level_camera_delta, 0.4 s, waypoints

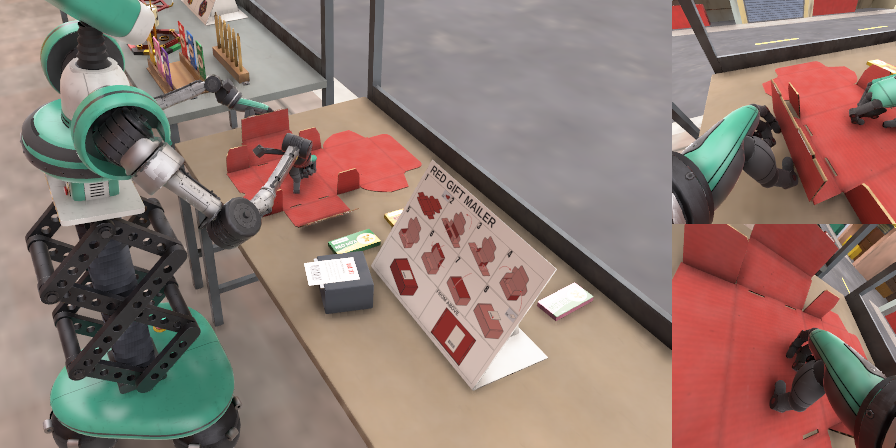R -112 1112 1627, 1 100 0, 1 0 100, 25, tips 16 19 106, 17 73 107, 6 44 74, -10 41 66, -21 39 60. L -211 1065 1813, 28 83 -49, -90 5 -43, 26, tips 16 -18 107, 17 -74 105, 6 -44 75, -10 -40 66, -21 -39 59. Base. Camera 1111, 0 61 79, 100 0 0

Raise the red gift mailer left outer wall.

R499509499499500501505t500499500i498508503m500500500r501500500l500500499 L519489460516502511502t501499500i499498504m500501500r500500500l500500500 B500500500
